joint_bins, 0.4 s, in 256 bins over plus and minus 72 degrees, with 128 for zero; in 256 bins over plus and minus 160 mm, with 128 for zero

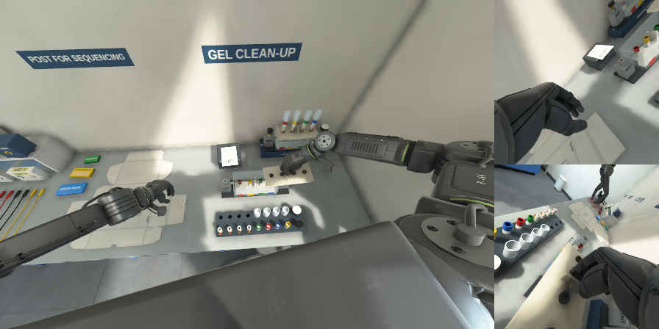R joints 56 70 -87 100 111 -41 -71, 425 -270 945, 5 0 -100, 17 98 1, 1, tips 13 32 104, 20 45 106, 4 46 105, -8 34 48, -18 34 44. L joints 49 67 -84 130 24 -55 63, 412 196 980, 0 0 -100, -96 29 0, 12, tips 12 -27 105, 20 -52 105, 6 -51 105, -8 -34 55, -18 -33 50. Torso joints 873. Base. Head -14 56. Camera 122 -18 1531, 54 -13 -83, -24 -97 0

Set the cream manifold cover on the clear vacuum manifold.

133 110 125 131 102 133 162 0 128 128 128 128 128 128 128 128 128 128 129 127 128 129 127 128 128 128 128 128 128 128 40 128 128 128 128 128 128 128 128 128 128 128 128 128 128 128 128 128 128 128 128 128
